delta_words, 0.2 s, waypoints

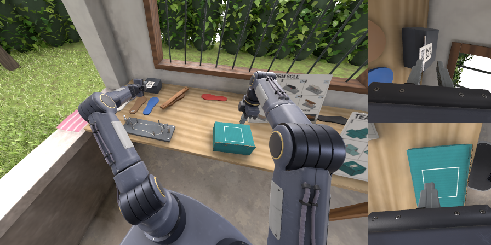R 294 486 445, 0 100 0, -14 0 -99, 0. L -281 524 835, 16 38 91, 7 -93 37, 28. Base. Head 31 48. Camera 637, 0 74 67, 100 0 0

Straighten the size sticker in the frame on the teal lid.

R right 1 near 1 open 1 L right 1 down 21 away 8 tipaway 0
